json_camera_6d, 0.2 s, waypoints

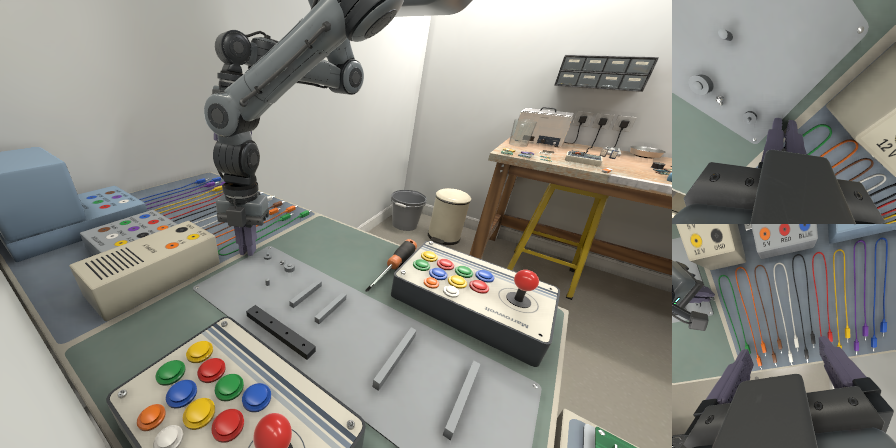R -270 -219 791, -14 93 35, -80 -32 51, 94. L -199 54 688, -4 88 47, -99 -9 8, 8. Base. Camera 400, 4 -88 -48
{"right": {"position": [-0.270, -0.219, 0.791], "rotation": [-0.586, 0.208, -0.783, -0.798, -0.315, 0.514], "gripper": 0.094}, "left": {"position": [-0.199, 0.054, 0.688], "rotation": [-0.113, 0.463, -0.879, -0.993, -0.087, 0.082], "gripper": 0.008}, "base": [0.000, 0.000, 0.000]}

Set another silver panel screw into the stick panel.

{"right": {"position": [-0.270, -0.218, 0.789], "rotation": [-0.586, 0.207, -0.783, -0.798, -0.314, 0.514], "gripper": 0.094}, "left": {"position": [-0.171, 0.047, 0.664], "rotation": [0.157, 0.446, -0.881, -0.987, 0.039, -0.157], "gripper": 0.000}, "base": [0.000, 0.000, 0.000]}
